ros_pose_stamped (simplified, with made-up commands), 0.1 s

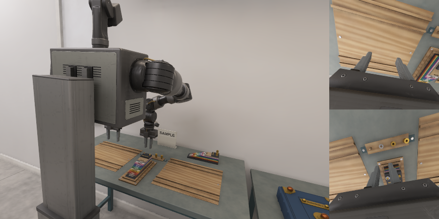R 454 -15 949, 0 0 -100, 6 -100 0, 25. L 380 221 973, 0 0 -100, 6 -100 0, 68. Base. Camera -495 -549 1437, 89 41 -21, 43 -90 7
right_pose: {position: {x: 0.4540, y: -0.0147, z: 0.9489}, orientation: {x: 1.000, y: 0.031, z: 0.000, w: 0.002}}
right_gripper: {position: 0.0250}
left_pose: {position: {x: 0.3800, y: 0.2213, z: 0.9727}, orientation: {x: 1.000, y: 0.030, z: 0.001, w: 0.001}}
left_gripper: {position: 0.0680}
base: {forward: 0.0000, left: 0.0000, turn_left: 0.000}

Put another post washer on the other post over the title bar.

right_pose: {position: {x: 0.4913, y: -0.0133, z: 0.9236}, orientation: {x: 1.000, y: 0.030, z: 0.002, w: 0.001}}
left_pose: {position: {x: 0.3800, y: 0.2215, z: 0.9728}, orientation: {x: 1.000, y: 0.030, z: 0.001, w: 0.001}}
base: {forward: 0.0001, left: 0.0000, turn_left: 0.000}
